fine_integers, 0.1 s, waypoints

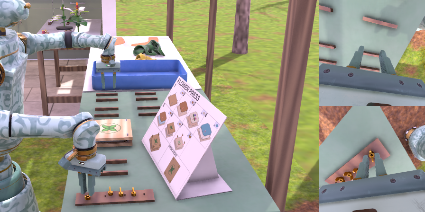R 459 -534 39, 0 0 -100, -91 42 0, 16. L 512 265 102, 0 0 -100, -100 -1 0, 39. Base. Camera 562 -1607 735, 10 93 -37, 100 -10 2
45943,-53417,3867,-16847,26479,-61,1564,51181,26485,10175,22304,-22094,64,3921,0,0,0

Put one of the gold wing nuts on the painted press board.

45973,-53387,3087,-16838,26475,-48,0,51206,26460,10148,22326,-22103,97,3921,-29,-13,1
